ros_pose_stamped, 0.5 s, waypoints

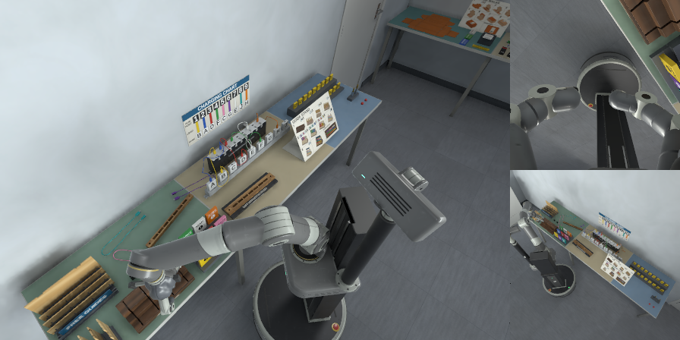R 608 147 333, -7 0 -100, -2 -100 0, 29, tips 0 -28 158, 30 124 157, 0 25 160, -30 125 157. Base. Camera 346 526 1442, -7 -64 -76, -99 12 0
pose: {position: {x: 0.6079, y: 0.1473, z: 0.3334}, orientation: {x: -0.999, y: 0.008, z: 0.037, w: 0.000}}
gripper: {position: 0.0294}
thumb: {thumb_x: 0.0000, thumb_y: -0.0275, thumb_z: 0.1575}
index: {index_x: 0.0303, index_y: 0.1245, index_z: 0.1570}
middle: {middle_x: 0.0000, middle_y: 0.0251, middle_z: 0.1599}
ring: {ring_x: -0.0303, ring_y: 0.1246, ring_z: 0.1571}
base: {forward: 0.0000, left: 0.0000, turn_left: 0.000}

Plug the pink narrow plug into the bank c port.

pose: {position: {x: 0.6070, y: 0.1487, z: 0.3338}, orientation: {x: -0.999, y: 0.008, z: 0.036, w: 0.000}}
gripper: {position: 0.0291}
thumb: {thumb_x: 0.0000, thumb_y: -0.0271, thumb_z: 0.1574}
index: {index_x: 0.0303, index_y: 0.1243, index_z: 0.1578}
middle: {middle_x: 0.0000, middle_y: 0.0252, middle_z: 0.1598}
ring: {ring_x: -0.0303, ring_y: 0.1248, ring_z: 0.1573}
base: {forward: 0.0655, left: -0.0048, turn_left: -0.152}
